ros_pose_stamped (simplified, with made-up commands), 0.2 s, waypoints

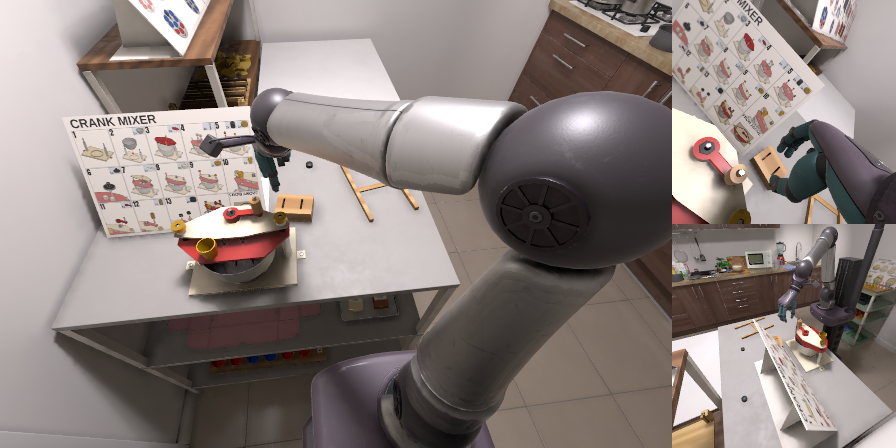R 501 230 197, 0 0 -100, 96 29 0, 34, tips 15 22 125, 24 71 125, 7 71 125, -10 40 66, -22 39 60. Base. Camera 16 146 634, 62 -7 -78, -11 -99 0
pose: {position: {x: 0.5013, y: 0.2304, z: 0.1969}, orientation: {x: 0.597, y: 0.802, z: -0.002, w: 0.000}}
gripper: {position: 0.0338}
thumb: {thumb_x: 0.0152, thumb_y: 0.0222, thumb_z: 0.1246}
index: {index_x: 0.0239, index_y: 0.0710, index_z: 0.1252}
middle: {middle_x: 0.0068, middle_y: 0.0711, middle_z: 0.1252}
ring: {ring_x: -0.0098, ring_y: 0.0401, ring_z: 0.0662}
little: {little_x: -0.0215, little_y: 0.0387, little_z: 0.0600}
base: {forward: 0.0000, left: 0.0000, turn_left: 0.000}

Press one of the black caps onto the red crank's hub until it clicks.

pose: {position: {x: 0.5661, y: 0.2072, z: 0.1620}, orientation: {x: 0.611, y: 0.792, z: 0.000, w: 0.001}}
thumb: {thumb_x: 0.0154, thumb_y: 0.0222, thumb_z: 0.1246}
index: {index_x: 0.0238, index_y: 0.0711, index_z: 0.1251}
middle: {middle_x: 0.0067, middle_y: 0.0712, middle_z: 0.1251}
ring: {ring_x: -0.0098, ring_y: 0.0401, ring_z: 0.0663}
little: {little_x: -0.0213, little_y: 0.0387, little_z: 0.0600}
base: {forward: 0.0000, left: 0.0004, turn_left: 0.000}
